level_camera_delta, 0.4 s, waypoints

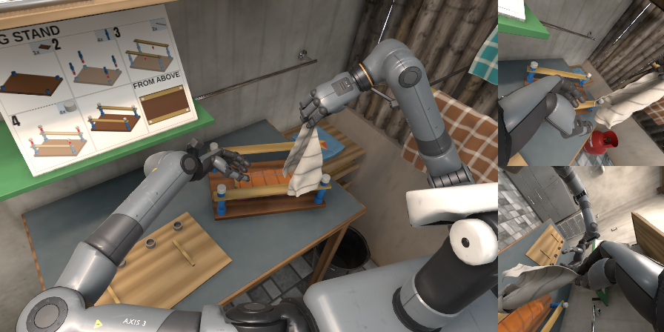R 187 489 648, -34 90 29, -82 -14 -55, 0, tips 14 42 124, 24 51 125, 6 52 125, -13 48 121. L 28 629 599, 91 39 -10, 0 -26 -97, 41, tips 17 -18 124, 26 -75 125, 6 -75 125, -15 -75 121. Base. Camera 1730, 5 71 70, 100 -7 0

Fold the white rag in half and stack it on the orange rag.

R500500500t507532484i498480491m500490494r500500500 L500500500500500500501t500500499i500500499m500499500r500501501 B500500500
